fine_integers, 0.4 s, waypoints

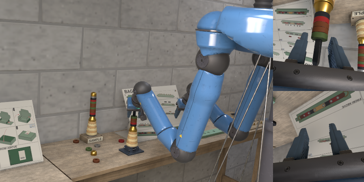R 558 -302 128, 51 -29 -81, 50 87 0, 43. L 553 86 192, 58 -43 -70, 60 80 0, 43. Base. Camera -514 1198 622, 68 -71 -20, -71 -70 8
55763,-30193,12788,6579,24393,-2075,4288,55304,8567,19173,7435,22422,-3172,4267,0,0,0

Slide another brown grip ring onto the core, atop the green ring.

55775,-30195,12783,6579,24393,-2076,4288,53340,12588,19275,7377,22436,-3030,4267,3,12,1
